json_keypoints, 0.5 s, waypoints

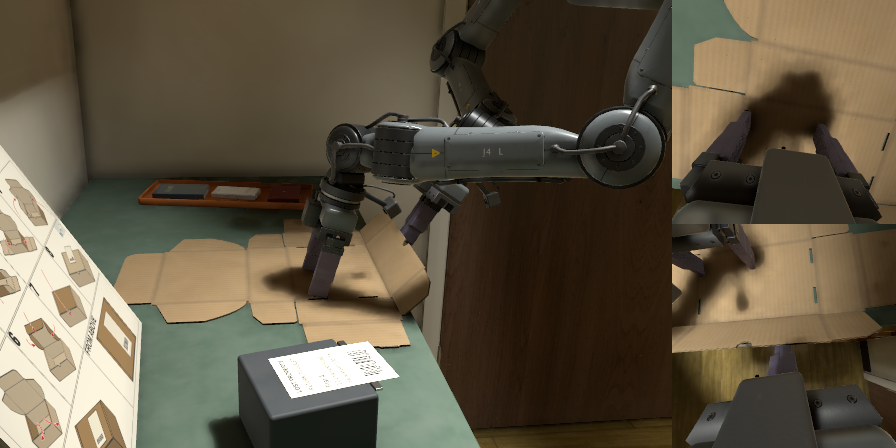R 347 -53 841, 55 6 -83, 10 -99 0, 0. L 517 51 818, 27 0 -96, 0 -100 0, 90. Base. Camera 624 1017 1242, -13 -93 -33, -99 13 2
{"right": {"points": [280.3, -60.5, 940.9, 345.6, -43.5, 841.1, 347.7, -63.4, 841.1]}, "left": {"points": [484.3, 51.2, 933.5, 516.5, -4.0, 817.9, 516.7, 106.2, 817.9]}, "base": [0.0, 0.0, 0.000]}

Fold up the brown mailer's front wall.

{"right": {"points": [344.3, -59.0, 967.7, 400.7, -43.1, 862.5, 402.8, -63.4, 862.6]}, "left": {"points": [479.3, 51.7, 920.9, 510.1, -3.6, 805.0, 510.4, 106.5, 804.9]}, "base": [0.1, 0.1, 0.000]}
